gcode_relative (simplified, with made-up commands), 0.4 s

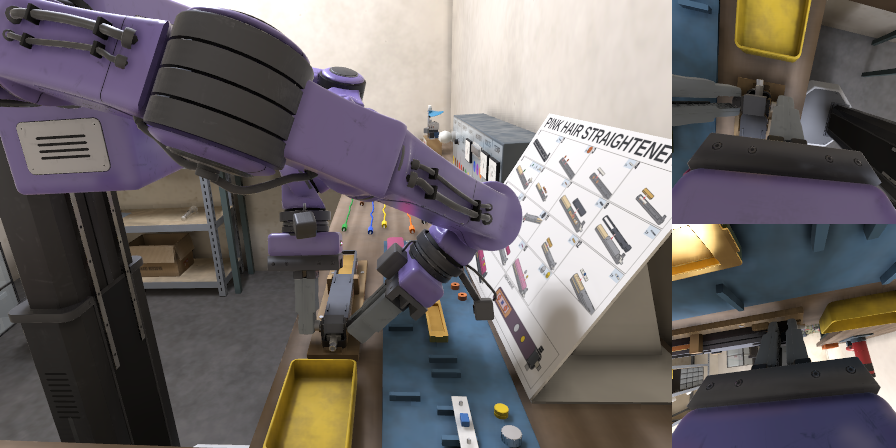R 392 -158 35, -70 1 -71, -2 -100 0, 13. L 319 -156 38, -1 -34 -94, -100 2 0, 0. Base. Camera 423 -661 348, -10 94 -32, 99 9 -7

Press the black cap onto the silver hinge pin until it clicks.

T1 G91 G1 X-11.0 Y-0.4 Z-1.6 A0.0 B0.0 C0.0 S0.0
T2 G91 G1 X9.1 Y0.4 Z0.0 A0.0 B0.0 C0.0 S0.1
